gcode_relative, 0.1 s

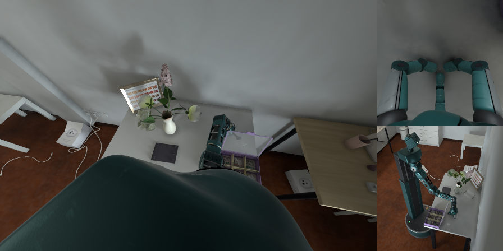R 556 100 -1, 0 0 -100, -77 64 0, 15, tips 0 -16 137, 14 8 137, -14 8 137. Base. Head 38 58. Camera 84 43 809, 42 33 -85, 62 -79 0

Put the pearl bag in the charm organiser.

G91 G1 X-0.3 Y-0.3 Z-0.3 A0.0 B0.0 C0.0 S15.4
